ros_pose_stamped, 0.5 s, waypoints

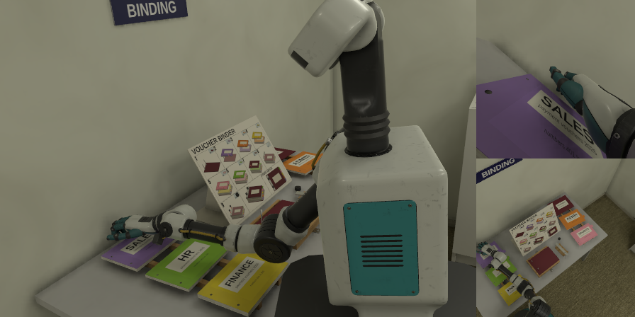R 713 -372 13, 57 -2 -82, 82 -3 57, 0, tips 64 96 80, 23 80 105, 5 84 111, -13 79 106, -32 69 91. Base. Camera 63 604 696, 24 -90 -36, -97 -23 -9
pose: {position: {x: 0.7131, y: -0.3721, z: 0.0129}, orientation: {x: 0.688, y: 0.662, z: 0.206, w: 0.216}}
gripper: {position: 0.0000}
thumb: {thumb_x: 0.0641, thumb_y: 0.0956, thumb_z: 0.0799}
index: {index_x: 0.0230, index_y: 0.0805, index_z: 0.1050}
middle: {middle_x: 0.0047, middle_y: 0.0838, middle_z: 0.1107}
ring: {ring_x: -0.0134, ring_y: 0.0786, ring_z: 0.1056}
little: {little_x: -0.0315, little_y: 0.0686, little_z: 0.0910}
base: {forward: 0.0000, left: 0.0000, turn_left: 0.000}

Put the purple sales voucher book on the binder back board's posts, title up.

pose: {position: {x: 0.7106, y: -0.3737, z: -0.0192}, orientation: {x: 0.682, y: 0.673, z: 0.182, w: 0.221}}
thumb: {thumb_x: 0.0645, thumb_y: 0.0963, thumb_z: 0.0793}
index: {index_x: 0.0231, index_y: 0.0802, index_z: 0.1051}
middle: {middle_x: 0.0047, middle_y: 0.0698, middle_z: 0.1027}
ring: {ring_x: -0.0124, ring_y: 0.0646, ring_z: 0.0976}
base: {forward: 0.0002, left: 0.0001, turn_left: 0.000}
